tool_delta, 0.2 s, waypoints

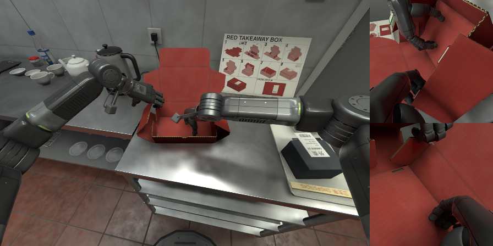R 26 459 402, 0 100 0, -34 0 94, 59, tips 15 11 124, 21 86 125, 4 84 125, -12 86 122, -28 88 109. L -165 387 469, -19 86 47, -98 -17 -9, 75, tips 15 7 124, 22 -80 105, 5 -84 111, -13 -78 106, -26 -32 62. Base. Head 0 38. Camera 1276, 0 73 69, 100 0 0

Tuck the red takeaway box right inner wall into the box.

R499497510501500500502t501498500i500499500m500501500r500500500l500500500 L516500500499498500499t500500500i500499500m500500500r500500500l500500500
